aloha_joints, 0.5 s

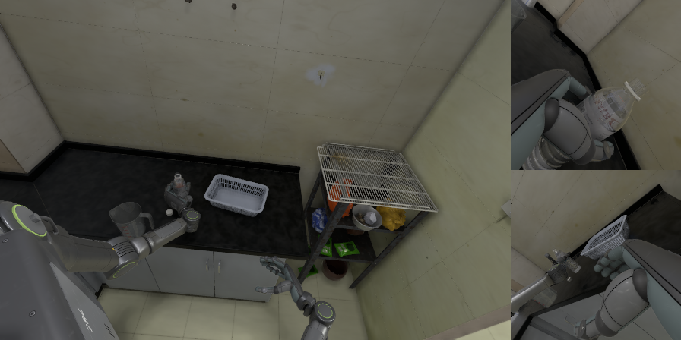R joints 25 -1 53 84 -78 -19, 560 36 143, -55 81 -21, 83 56 0, 94, tips 18 0 148, 25 112 149, 5 112 149, -15 113 145, -32 110 129. L joints 14 16 59 107 72 13, 601 642 129, 76 64 -11, 65 -76 0, 44, tips 18 -14 148, 25 -77 149, 5 -76 149, -15 -77 145, -33 -86 130. Torso joints 887. Camera 199 -145 1038, 58 45 -68, 68 -72 10
[0.237, 0.280, 1.023, 1.863, 1.256, 0.220, 0.39, 0.018, -0.014, 0.148, 0.025, -0.077, 0.149, 0.005, -0.076, 0.149, -0.015, -0.077, 0.145, -0.033, -0.086, 0.130, 0.433, -0.013, 0.927, 1.463, -1.356, -0.335, 0.83, 0.018, 0.000, 0.148, 0.025, 0.112, 0.149, 0.005, 0.112, 0.149, -0.015, 0.113, 0.145, -0.032, 0.110, 0.129, 0.887]

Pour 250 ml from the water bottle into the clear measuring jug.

[0.237, 0.280, 1.023, 1.863, 1.256, 0.220, 0.32, 0.018, -0.014, 0.148, 0.025, -0.072, 0.150, 0.005, -0.066, 0.149, -0.015, -0.077, 0.145, -0.033, -0.087, 0.130, 0.433, -0.013, 0.926, 1.463, -1.356, -0.335, 0.83, 0.018, -0.001, 0.148, 0.025, 0.113, 0.150, 0.005, 0.112, 0.149, -0.015, 0.112, 0.145, -0.033, 0.114, 0.127, 0.887]
